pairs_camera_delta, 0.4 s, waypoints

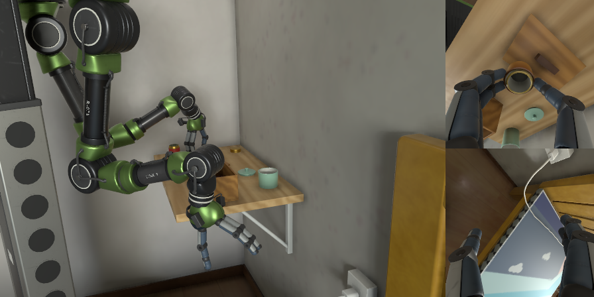R 16 255 900, 50 86 3, 76 -42 -50, 126, tips 0 -75 146, 12 74 147, -12 74 147. L -100 9 1522, 5 96 27, 55 -25 80, 43, tips 0 30 145, 12 -30 147, -12 -30 147. Base. Camera 515, -5 -96 -27

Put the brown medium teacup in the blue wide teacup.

R: position x=+0 y=+0 z=+0 index index_x=+0 index_y=+0 index_z=+0 middle middle_x=+0 middle_y=+0 middle_z=+0 | L: position x=+17 y=-49 z=+159 rotation rx=+0.2 ry=-2.5 rz=-1.2 grip=-15 thumb thumb_x=+0 thumb_y=-8 thumb_z=-2 index index_x=+0 index_y=+7 index_z=-2 middle middle_x=+0 middle_y=+7 middle_z=-2 | base forward=+0 left=+0 turn_left=+0.0
